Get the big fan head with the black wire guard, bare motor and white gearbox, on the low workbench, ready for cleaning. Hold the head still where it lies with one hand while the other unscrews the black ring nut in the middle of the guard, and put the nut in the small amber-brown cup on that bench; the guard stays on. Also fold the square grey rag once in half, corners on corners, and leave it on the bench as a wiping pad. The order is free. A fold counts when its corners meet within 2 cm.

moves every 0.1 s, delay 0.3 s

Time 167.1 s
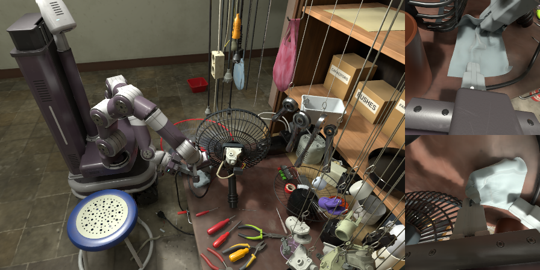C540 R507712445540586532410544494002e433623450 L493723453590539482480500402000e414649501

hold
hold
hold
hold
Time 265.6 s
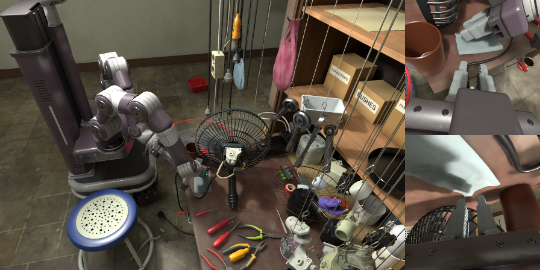C540 R501718452529573562409500543019e449619436 L474708457579554471465500406020e409618506

R490498498
R496498500499498500500
R499499500
hold
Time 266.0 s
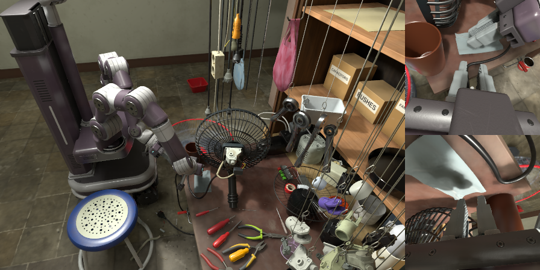C540 R494717450523579557405504532019e446616437 L474708457579554471465500406020e409618506

R499499499500502501500 L500495500501501499530
R498497494500509502500 L502483499503507495500
R498495489500516503511 L503472498505512492500
R498494486500519503500 L504466498507515490500
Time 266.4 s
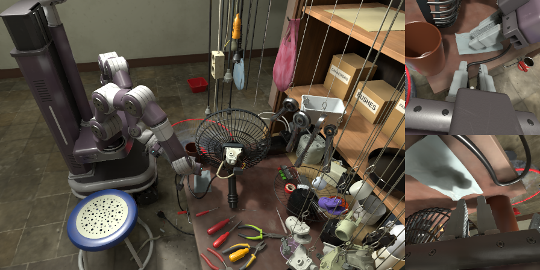C540 R494717450522579557405504531019e446616437 L474708458579554471465500406022e409618506

R497495486501519503540 L504465499507515490500
R497495485501519503500 L505466500507515489500
R498495485500519503500 L505467502507514489500
R497495486500519504500 L506468504508513488500
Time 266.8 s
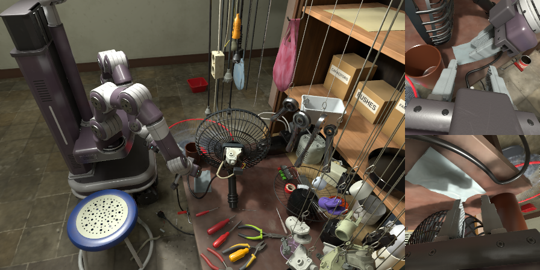C540 R493715445531580552415500552044e441613436 L476696457579548461450513414050e408611513

R497495486500519504500 L508468507508512487500
R497495485500519504500 L509469510508511486500
R496496486500519503500 L510470512508511486500
R496496486500519503500 L510472513508510486500
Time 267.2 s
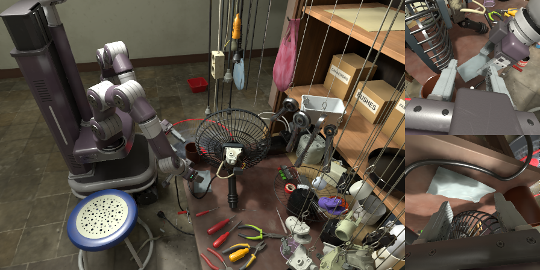C540 R492714439540581542433495574070e437609437 L478683458577540451438532428050e407604521

R496497487500519503500 L511473514508509485500
R496497488500519503500 L512475516509508485500
R496497489500519503500 L513477516509507485500
R495498489501519503500 L514478515509507485500
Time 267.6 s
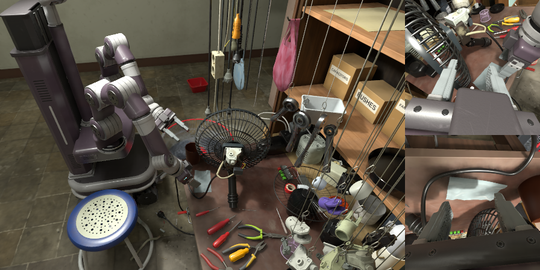C540 R490712432547583530456492590070e433606438 L482671463576531443437553444050e407600529

R495499490500519503500 L514480515510507485500
R494500491500519503500 L513481514510507485500
R494500492500519503500 L513483513510507485500
R493500493500519503500 L513485510510506485500
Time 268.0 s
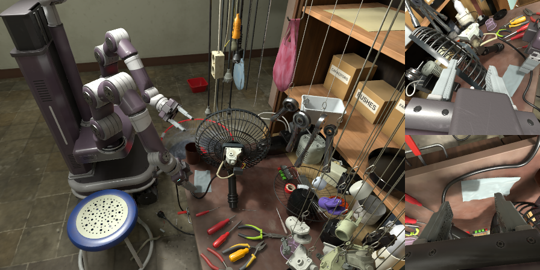C540 R489712427550585517484490598070e430604441 L488661470576523439445573460050e407597535

R493501494500519503500 L513486509511506485500
R493502495500519502500 L512487508511506486500
R493503496499519502500 L512488506511506486500
R492503497499519502500 L511489505512507486500
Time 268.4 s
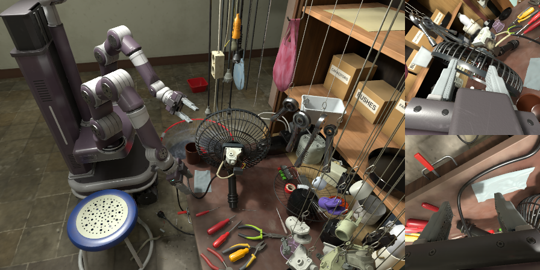C540 R486712424549587503512489599070e428603444 L493655474574517434460589477050e409597539

R491503497499519502500 L511490504512507486500
R491503498499519502500 L511491503512506487500
R492502499498518502500 L510493501511505487500
R493501500498514501500 L508495501509504490500
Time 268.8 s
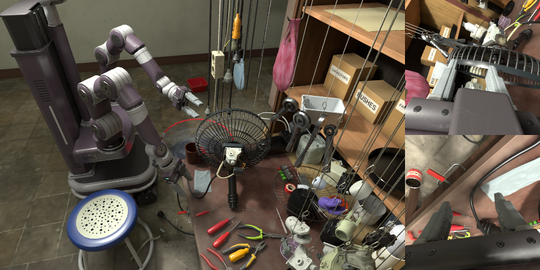C540 R483714422546588489540490591070e425605449 L498650477570514430478598498050e412597541

R493501501499510501500 L505496501507503493500
R495500501499508500500e498502504 L504496501505503495500
R496500500498507500500e501500503 L504497501505503495500
R495500500498509500500e501500503 L507496500506503493500
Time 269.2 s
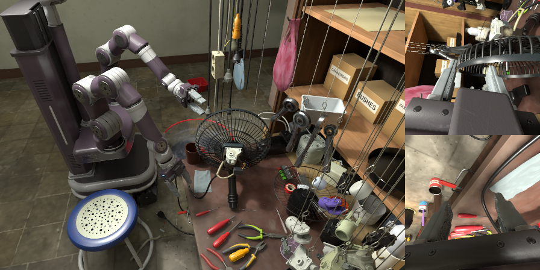C540 R480715422540589477560493580070e421607453 L502648477567514427495599514050e414598542

R491501501497514499500e502500505 L515493499509504490500
R489501503496517499500e505498507 L527493498510505490500e508502499
R488500504494518498500e507498508 L541493497507503493500e511507499
R487499505493519498500e504499505 L543494496503502496500e529518495
